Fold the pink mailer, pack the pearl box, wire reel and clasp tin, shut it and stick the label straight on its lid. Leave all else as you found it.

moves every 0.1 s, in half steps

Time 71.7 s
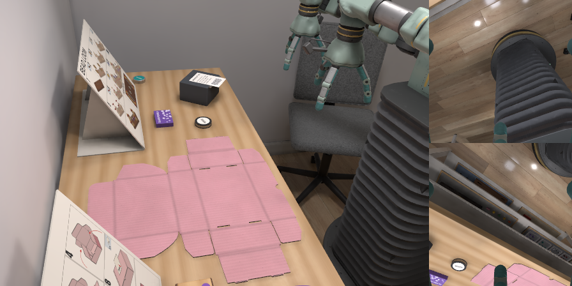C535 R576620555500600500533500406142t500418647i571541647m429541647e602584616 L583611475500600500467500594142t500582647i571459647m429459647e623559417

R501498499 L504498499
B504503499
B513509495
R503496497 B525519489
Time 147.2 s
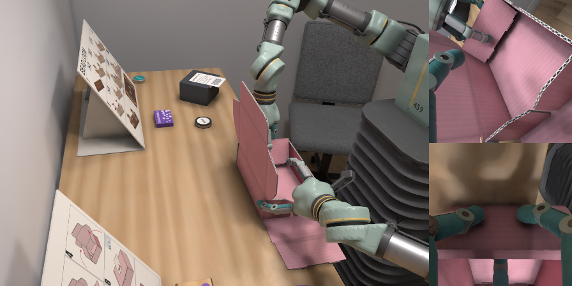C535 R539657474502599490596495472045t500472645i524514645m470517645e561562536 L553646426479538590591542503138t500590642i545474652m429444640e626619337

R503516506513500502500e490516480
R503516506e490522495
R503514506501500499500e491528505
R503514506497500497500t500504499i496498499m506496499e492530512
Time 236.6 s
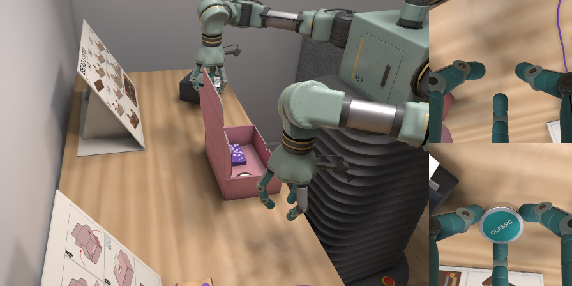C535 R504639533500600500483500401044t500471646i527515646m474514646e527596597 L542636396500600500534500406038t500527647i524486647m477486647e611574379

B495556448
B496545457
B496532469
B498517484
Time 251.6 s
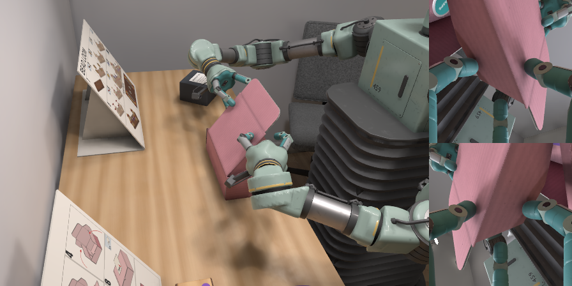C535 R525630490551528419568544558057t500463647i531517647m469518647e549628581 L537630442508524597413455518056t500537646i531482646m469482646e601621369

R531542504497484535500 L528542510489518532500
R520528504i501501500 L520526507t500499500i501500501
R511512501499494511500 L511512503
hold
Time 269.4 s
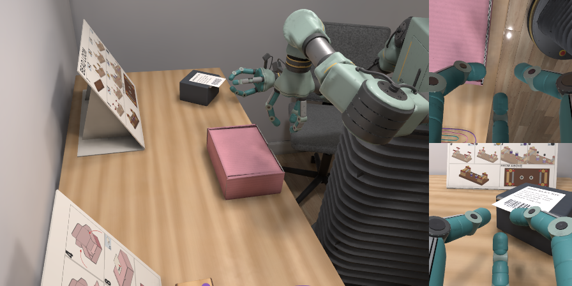C535 R523647562405500468472550582025t500479647i518510647m482510647e644672596 L553625461500600500561500579036t500526647i523487646m478487647e575577396

hold
R484496506
R467496514
R455496519
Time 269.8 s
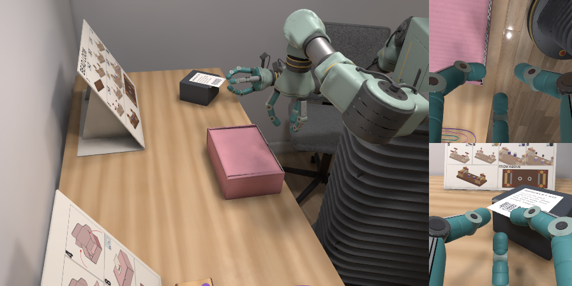C535 R521647563405500468472550582025t500479647i518510646m482510647e642671597 L553625461500600500561500579036t500526647i523487646m478487647e575577396

R457500518
R463498515
R470498514
R481496509
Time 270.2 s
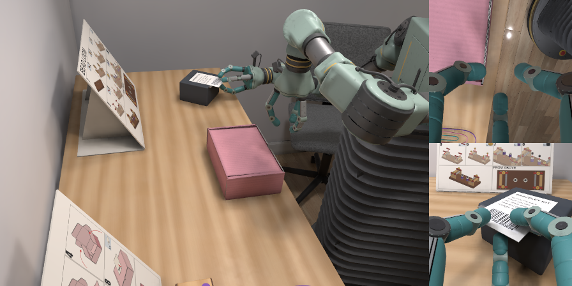C535 R513647566405500468472550582025t500479647i518510646m482510647e636667599 L553625461500600500561500579036t500526647i523487646m478487647e575577396

hold
R500496500
Rt500504500i497498500m504498500
Rt500505500i496497500
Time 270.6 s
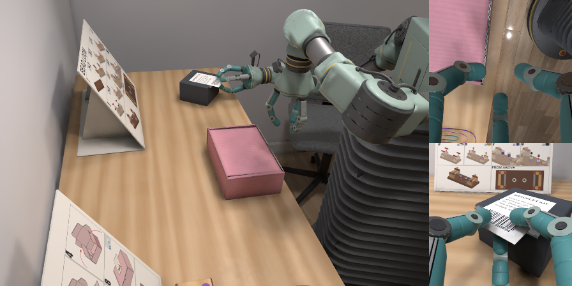C535 R513647566405500468472550582024t500480647i517510647m483510647e635666600 L553625461500600500561500579036t500526647i523487646m478487647e575577396

R501498499t500505500m504498500
Rt500505500i496497500m504497500
Rt500505500i496498500m504497500
Rt500505500i495498500m505497500
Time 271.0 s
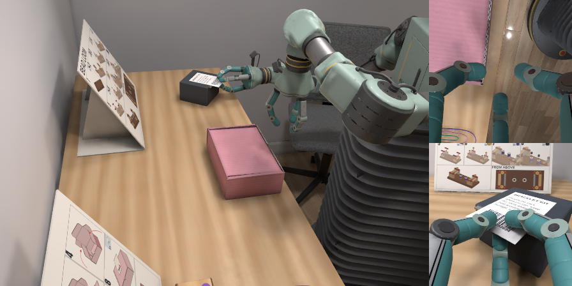C535 R512648566405500468472550582010t500488647i512507647m488506647e635666600 L553625461500600500561500579036t500526647i523487646m478487647e575577396

Rt500505500i495498500m505498500
Rt500505500i495497500m505498500
Rt500505500i495497500m505497500
Rt500500499i495497500m505497500
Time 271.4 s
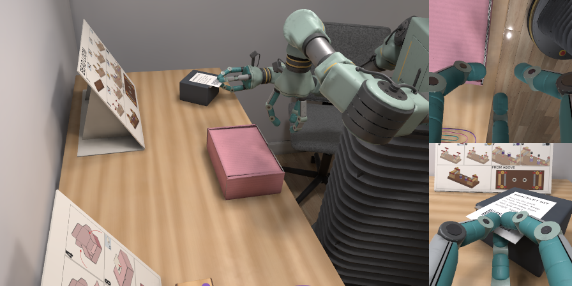C535 R513648566405500468472550582002t500492648i508504648m492505648e635666600 L553625461500600500561500579036t500526647i523487646m478487647e575577396

Rt500506496i493496495m508495495
Rt500515491i482491487m519489486
Rt500522486i475487479m527485477
Rt500517490i480489484m522487483
Ri480489485
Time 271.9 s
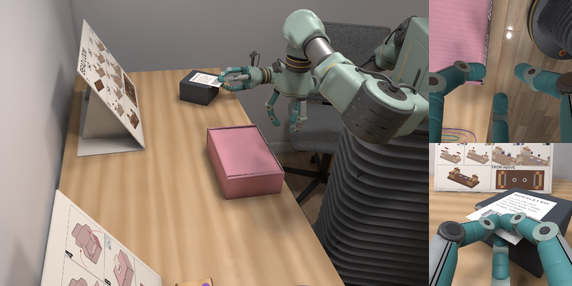C535 R512648566405500468472550582000t500493646i505503646m494504647e635666600 L553625461500600500561500579036t500526647i523487646m478487647e575577396

hold
Rt500517490i479488484m522487483
Rt500516491i480489485m521487484
R504494499
R503486500
R504472499t500517490i479488484m522487483
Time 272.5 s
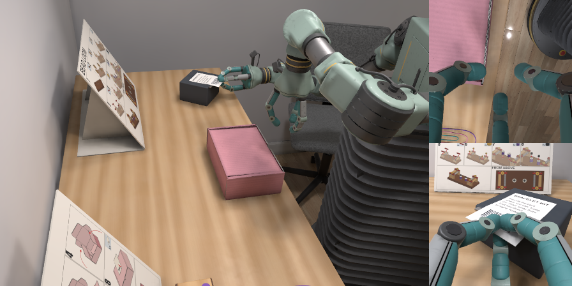C535 R512647566405500468472550582000t500494646i505503646m494504647e635666599 L553625461500600500561500579036t500526647i523487646m478487647e575577396

R507458499499500496500t500519488i477487481m525485480
R513446496496500490500t500517490i479488484m522487483
R519436494494500484500t500516490i480489485m521487484
R524428491494500481500
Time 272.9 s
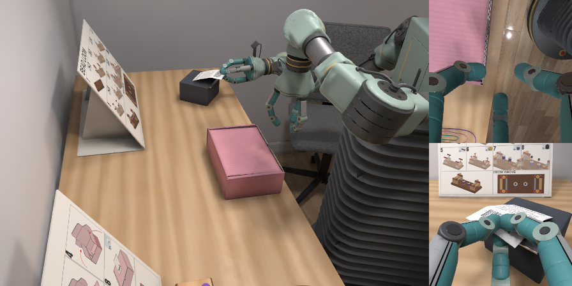C535 R514638565405505468475554581000t500494646i505503646m494504647e632665600 L553625461500600500561500579036t500526647i523487646m478487647e575577396

R532422487492500480500
R536422486494500481500
R530442489
R517468495497500494500
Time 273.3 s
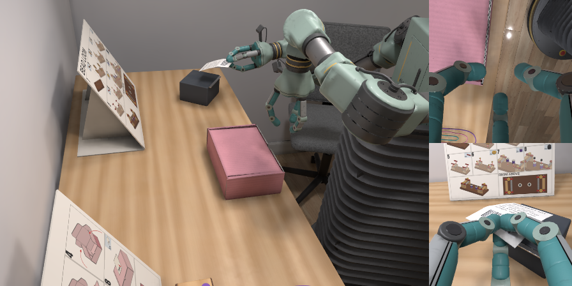C535 R519627564406513468481558579000t500494646i505503646m494504647e628661603 L553625461500600500561500579036t500526647i523487646m478487647e575577396

hold
hold
hold
R509496462500492500500 L489498494500496503500
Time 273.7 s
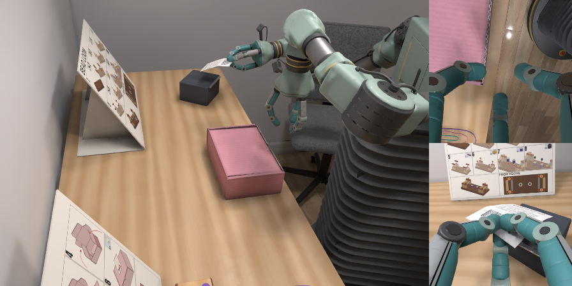C535 R520627564406513467481559579000t500494646i505503646m494504647e628660603 L553625461500600500561500579036t500526647i523487646m478487647e575577396

R515496424500484500500 L476498489500492503500
R520496392500478500500 L464500484500488506500
R521496383500478500500 L461500484500488506500
R522496385500478500500 L460500483500488506500
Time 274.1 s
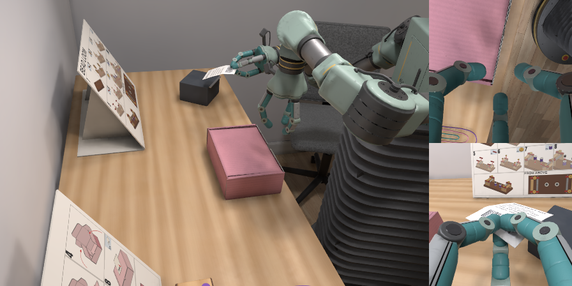C535 R523627546411514457472559576000t500494646i505503646m494504647e624662599 L547625459498600500556502583036t500526647i523487646m478487647e575577395

R522496385500476500500 L461498484500488506500
R522496388500476500500 L461498484500488506500
R522496388500476500500 L462500486500488506500
R522496388500478500500e467510446 L461500484500488506500
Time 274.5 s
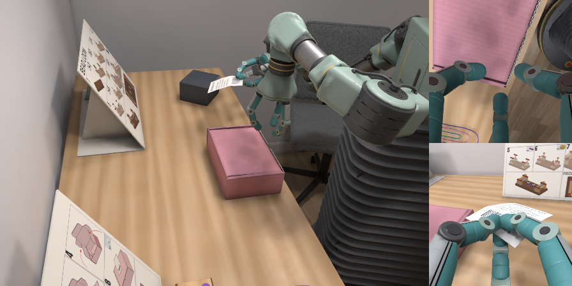C535 R526626526418514445462559571000t500494646i505503646m494504647e619663592 L539625456495600499550503587036t500526647i523487646m478487647e575577395

R522496388500478500500 L461500484500488506500
R522496388500478500500 L461500484500488506500
R522496388500476500500 L462500486500488508500
R522496388500476500500 L461500487500486508500
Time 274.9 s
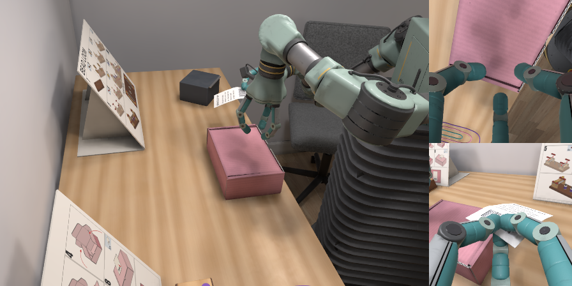C535 R530626507426514435453559566000t500494646i505503646m494504647e614664583 L532626453491600499544505590036t500526647i523487646m478487647e575578395

R522496388500478500500 L461498487498486507500
R522496388500478500500 L461498487500488506500
R521496389499478501500 L462498486500488506500
R521496389499476501500 L462500486500488506500
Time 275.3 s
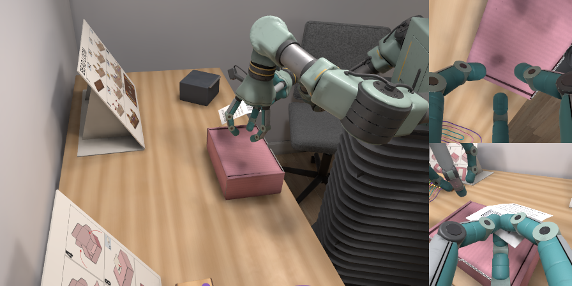C535 R534626487435513425445559559000t500494646i505503646m494504647e608663573 L525626450488599498536506593036t500526647i523487646m478487647e574578396

R517500395500478500500 L462500486500488506500
R503520424502484496500 L461500487500488506500
R488542460502492493500e499504469 L464498487500488506500
R484540488e506508486 L475498493
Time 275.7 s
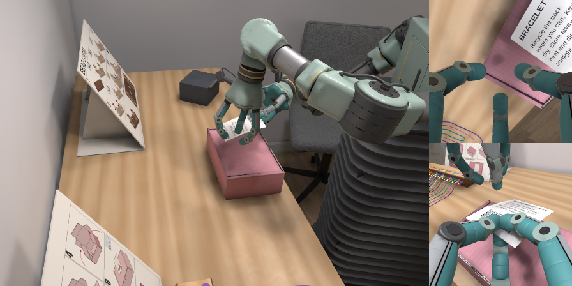C535 R534631474442516420441560554000t500494646i505503646m494504647e605662565 L518627448486599497529507595036t500526647i523487646m478487647e573578398

R492522500500500497500
hold
R503498503
hold
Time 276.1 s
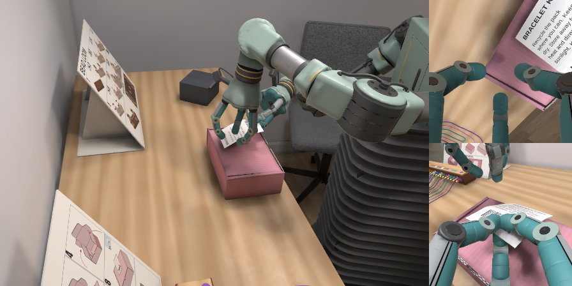C535 R533632474442516420442560554000t500494646i505503646m494504647e606663564 L517627447485599496528508596036t500526647i523487646m478487647e573578398

hold
hold
L503496503
R503498503 L503496506
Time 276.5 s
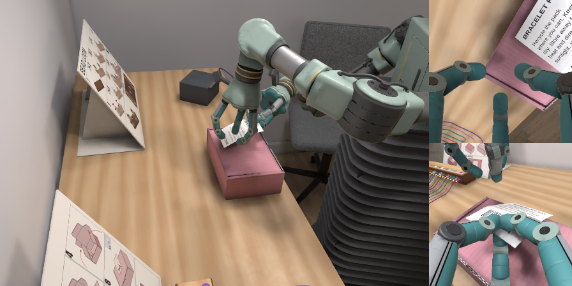C535 R533632474442516420442560555000t500494646i505503646m494504647e606663564 L517627448485599497528508596036t500526647i523487646m478487647e573578398

hold
R503498503
R503496503
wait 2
R503506503500500497500 L499510525
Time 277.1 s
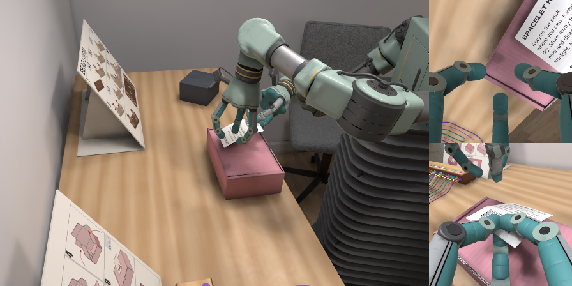C535 R533632474442516420442560555000t500494646i505503646m494504647e606663564 L517626448485599497528508596036t500526647i523487646m478487647e573578399

R503516503502500493500 L494522549
R503526503502500487500 L491534570
R503526503504502483500 L490534575
R504522502507502475500 L491536573
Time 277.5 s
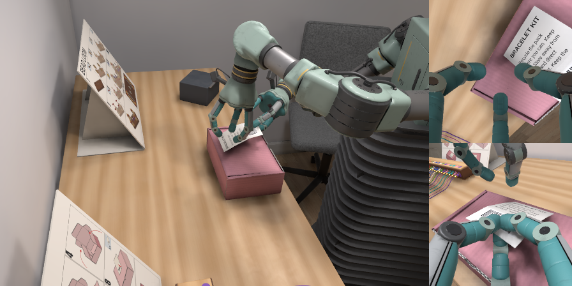C535 R533636475443521421446563555000t500494646i505503646m494504647e606664564 L515632457485599496528508596036t500526647i523487646m478487647e569581406

R506516500507500469500 L493536569
R506508500505500476500 L495538548e481536539
R504504502 L499540525
L501540507
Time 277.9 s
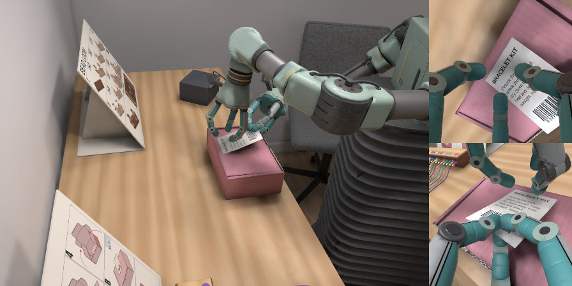C535 R533639475446531422455568558000t500494646i505503646m494504647e603661565 L514638466485599496528508596036t500526647i523487646m478487647e565586413

L503534500
L503528500
L503522500
L503520503
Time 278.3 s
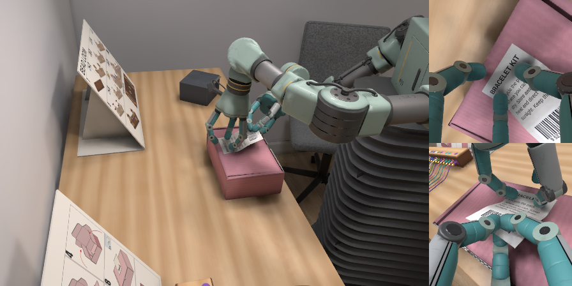C535 R534639475446531422455568558000t500494646i505503646m494504647e603661565 L514644466485599497528508596036t500526647i523487646m478487647e565589412

Rt500512493i485492489m516490488 L501518501
R501494501t500504498i495497497m506496497 L503514500
Rt500499500i501500500m499500500
R500492500t500498500i502500500m498500500
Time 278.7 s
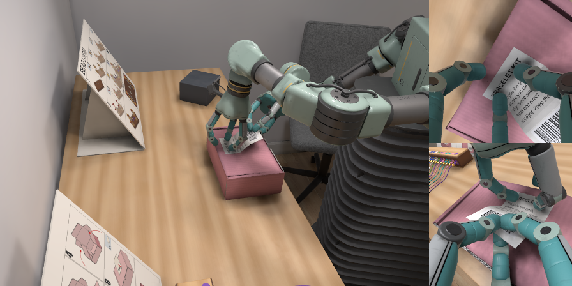C535 R534639475446531422455568558000t500493646i506504646m492505647e603661565 L514645467485599497528507596035t500525646i523487646m478487646e565590412

R500492500t500497500i503501500m498501500 Lt500502501m499501501
Rt500496499i503502499m497501499
Rt500491500i507504500m492504499
Rm492504499
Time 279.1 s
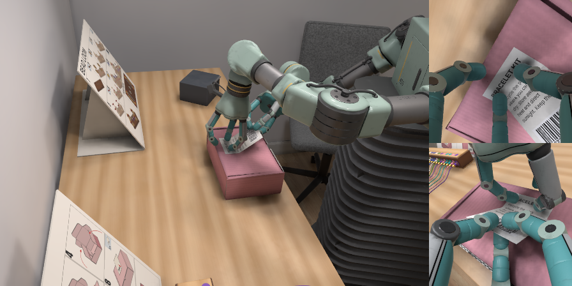C535 R533638475446531422455568558009t500488646i510506646m489507647e602660565 L514645467485599497528507596035t500525646i523487646m478487646e565590412

Ri505503501m493503499 Lt500503502m499501502
Rm495502500
Lm498501502
R507498502m499500500
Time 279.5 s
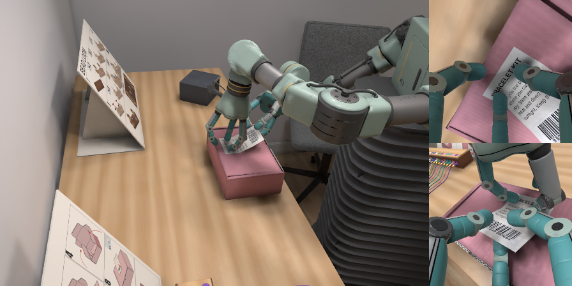C535 R533638475446531422455568558021t500482646i515508646m482511646e602660565 L514645467485599497528507596035t500525647i523487646m478487646e565590412

R514498503500500503500m500499500 Lt500504501
R520498504498500504500
R524498505498500507500m502496499
R529498508498498507500m503494498
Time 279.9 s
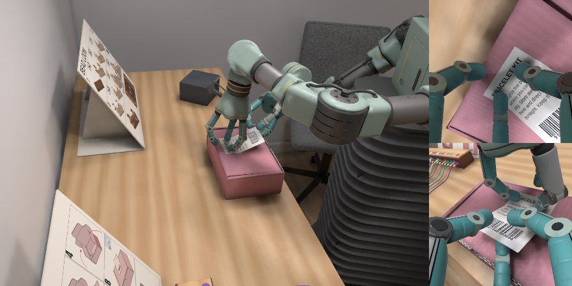C535 R535638475445529422454567558023t500482646i515508646m481515648e604662565 L514645466485599497528507596035t500526646i523487646m478488646e565590412

R536496510498498507500t500497500i503502500m501494498
R542498513497498508500 L501514501m497500502
R547500516495500513500m500492497
R553508522495500521500m499489496 Lm499497501
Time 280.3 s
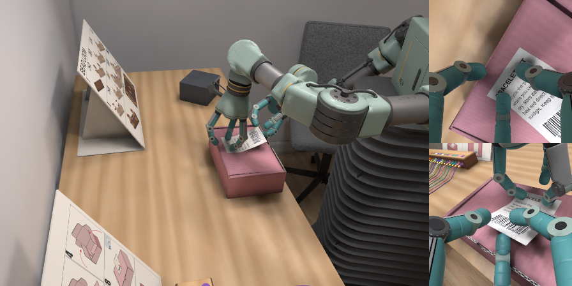C535 R541638477444525421450566556025t500480646i517510646m482511647e609665568 L514645467485599497529507596036t500527647i523487646m477491646e565590412

R548514526495500527500m500498499 Lt500501501m499496501
R533514518m500501501 Lm499495502
Rm500503501 Lm500495502
R504500502500500503500m500502501
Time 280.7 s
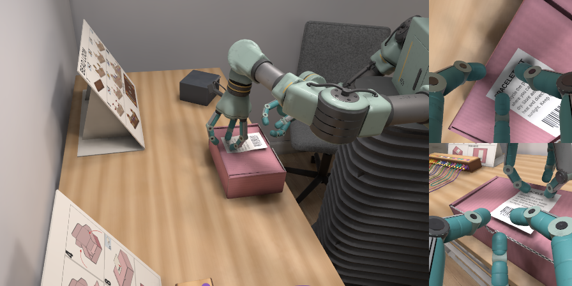C535 R547640480442516420442561555025t500479646i518510646m482509646e618671571 L514645467485599497529507596036t500526647i523487646m477489646e565590413

Lm500495502
hold
Lm500494502
hold
R500500497 Lm501494502
Lm501493502
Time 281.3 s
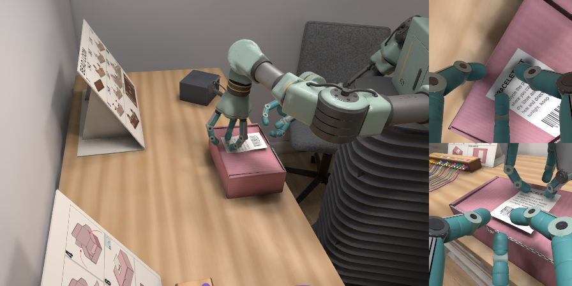C535 R547640480442516420442560555025t500479646i518510646m482510646e618671571 L514645467485599497528507596036t500526647i523487646m477489646e565590413

hold
Lm500493502
hold
Lt500502502
L500514494499500501500
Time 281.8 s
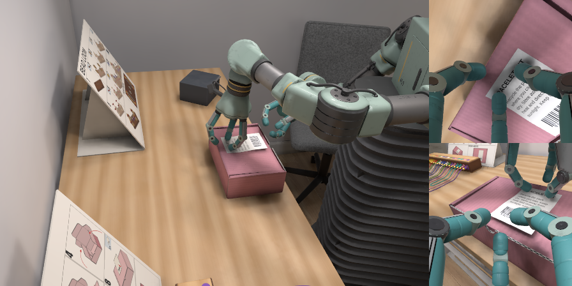C535 R547640480442516420442560555025t500479646i518510646m482510646e618671571 L514645467485599497528507596035t500525647i523487646m479486646e565590413

Lm498496502
Lt500503501m497497502
hold
Lt500503501m496497502
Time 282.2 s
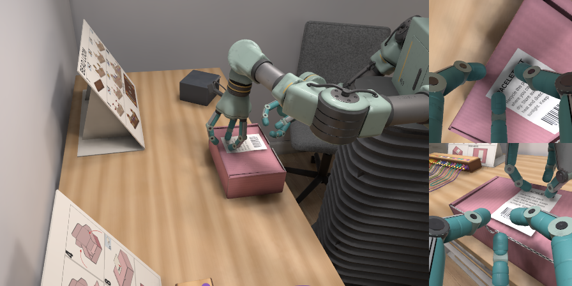C535 R547640480442516420442560555025t500479646i518510646m482510646e618671571 L514645467485599497528507596035t500526647i523487646m480486647e565590412

Lm496498502
R501506504499498501500 L500510497m495498502
R501524516497494506500 L500498500
R500540527497490508500 L496494501
R500546533495486510500e529498555 L489496499m495498501
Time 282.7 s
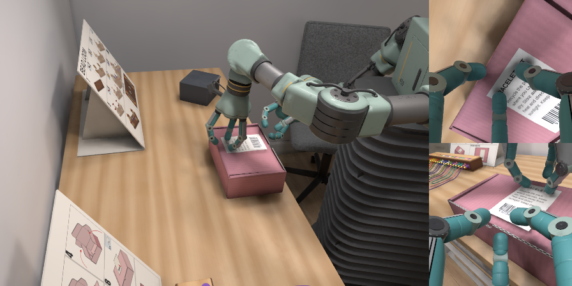C535 R547643481443515419440560553025t500479646i518510646m482510646e621671575 L514645467485599497529507596036t500527647i523487646m479486647e565590413

R496536528495488510500e516494547 L489502499499502501500t500501500m496498501
R489522515e503492527 L493512498t500499499m498499500
R486508505 L506516500
L521518502m500499500
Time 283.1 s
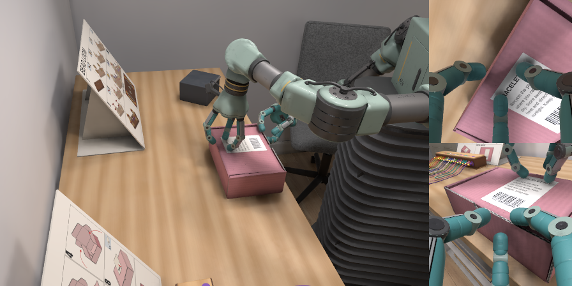C535 R546649485447510416434558548025t500479646i518510646m482511646e622670581 L512645467485599497529508595039t500527647i523487646m475485647e565590414

R493498498 L535516506t500499499m501500500
L548516508t500498499i498501499m501503499
L552514509t500496499i494504498m503507498
L555512510t500495499i490506496m506508497
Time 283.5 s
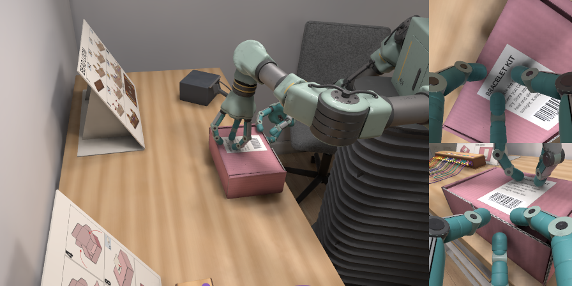C535 R545649485447510416434558548025t500479646i518510646m482509646e622670581 L517646468484599497529508595031t500521644i522487646m481485645e565590411

Rm500502501 L555510510t500496499i491506496
L553508508t500501501i495503499m502503500
L553508508t500511504i508495504m492496504
L553506508t500513505
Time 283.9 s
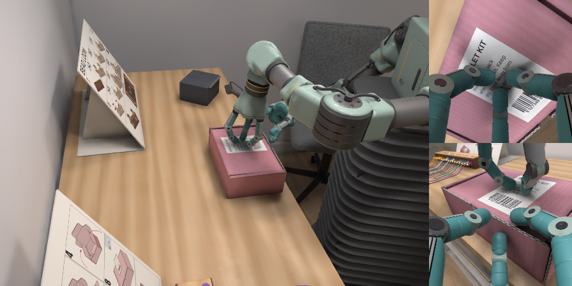C535 R545649485447510416434558548025t500479646i518510646m481509646e622670581 L526646471484599497529508595017t500516643i514492644m486491643e566591409

Rm501503500 L553508508t500514506m490495505
L552510509t500514505m490496504
L545512508t500513504m490497503
Rm501503501 L532512506t500512504m490497503
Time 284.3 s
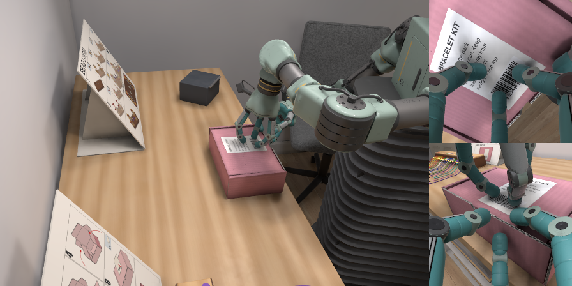C535 R545649485447510416434558548025t500479646i518510646m482510646e622670581 L534646472484599497529508595032t500524645i522487647m481487645e567591408

R503498500 L517508501t500512504m490498503
R510498502 L507496499
R512494510500496500500 L503486497m491499503
R509486530500490500500 L501476499
